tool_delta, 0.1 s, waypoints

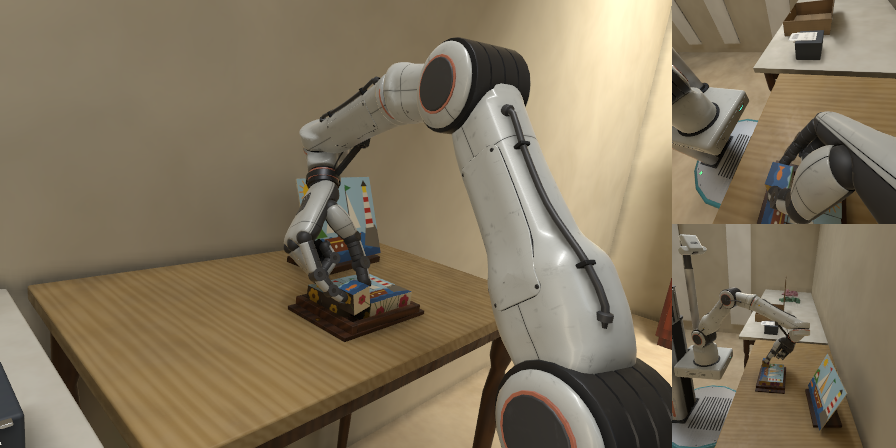R 57 269 751, 61 76 -24, -68 34 -65, 19, tips 21 39 176, 22 95 178, 9 64 90, -14 60 80, -31 60 72. Base. Camera 349, 2 21 98, 99 -11 0

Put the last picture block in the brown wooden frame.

R493498503500499501485t501519495i503482495m500500500r500500500l501500500 B500500500
